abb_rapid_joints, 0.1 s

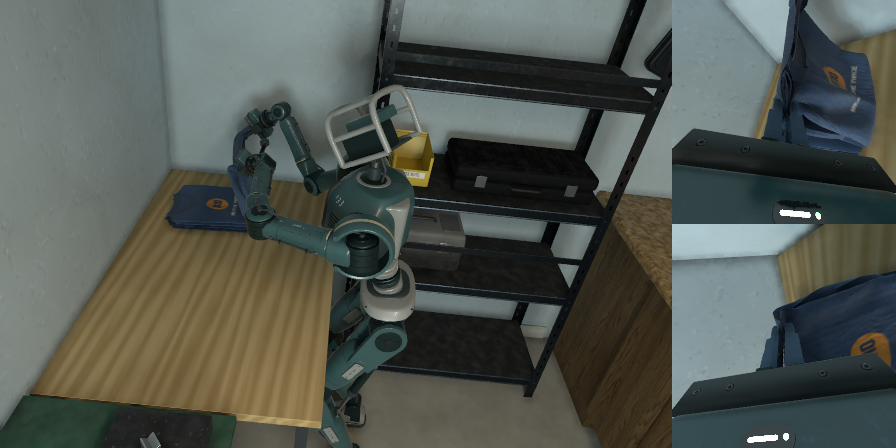R joints 38 38 26 95 31 -96 -107, 527 -559 1090, 75 -16 -64, -65 0 -76, 5. L joints 85 -19 -83 68 38 -45 -1, 491 -335 1082, 55 -71 -44, -70 -11 -71, 7. Torso joints 391. Base. Camera 136 1404 2025, -1 -83 -55, -99 -5 9
T_ROB_R: MoveAbsJ [37.7,38.3,25.8,95.3,31.1,-95.9,-107.4], vmax, fine, tool0;
T_ROB_R: g_MoveTo 5.0;
T_ROB_L: MoveAbsJ [85.3,-18.7,-83.4,68.0,38.4,-45.4,-1.2], vmax, fine, tool0;
T_ROB_L: g_MoveTo 6.6;
Set_torso [391.2];
Set_base [0.0,0.0,0.0];

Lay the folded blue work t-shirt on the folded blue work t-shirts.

T_ROB_R: MoveAbsJ [41.0,39.1,21.1,89.3,30.6,-95.9,-108.5], vmax, fine, tool0;
T_ROB_R: g_MoveTo 2.1;
T_ROB_L: MoveAbsJ [83.9,-18.8,-85.0,64.9,36.2,-42.6,-1.0], vmax, fine, tool0;
T_ROB_L: g_MoveTo 4.0;
Set_torso [394.1];
Set_base [-0.1,0.0,0.0];
